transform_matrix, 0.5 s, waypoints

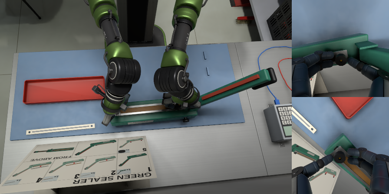R 658 -145 949, -1 1 -100, -81 58 2, 31, tips 0 -25 129, 12 23 131, -12 23 131. L 655 89 949, -1 -1 -100, 27 96 -1, 30, tips 0 25 129, 12 -22 130, -12 -23 130. Base. Camera 876 -108 1756, -31 9 -95, 9 99 6
right matrix: -0.583 -0.812 -0.012 0.658 -0.812 0.583 0.015 -0.145 -0.005 0.019 -1.000 0.949; gripper: 0.031; thumb: 0.000 -0.025 0.129; index: 0.012 0.023 0.131; middle: -0.012 0.023 0.131
left matrix: -0.964 0.266 -0.009 0.655 0.266 0.964 -0.011 0.089 0.006 -0.013 -1.000 0.949; gripper: 0.030; thumb: 0.000 0.025 0.129; index: 0.012 -0.022 0.130; middle: -0.012 -0.023 0.130
base: 0.000 0.000 0.000

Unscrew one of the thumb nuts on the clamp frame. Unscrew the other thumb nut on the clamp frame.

right matrix: -0.973 0.229 0.003 0.660 0.229 0.973 0.004 -0.145 -0.002 0.005 -1.000 0.950; gripper: 0.030; thumb: 0.000 -0.024 0.129; index: 0.012 0.024 0.131; middle: -0.012 0.024 0.131
left matrix: -0.126 0.992 -0.008 0.655 0.992 0.126 0.000 0.090 0.001 -0.008 -1.000 0.949; gripper: 0.031; thumb: 0.000 0.024 0.129; index: 0.012 -0.023 0.130
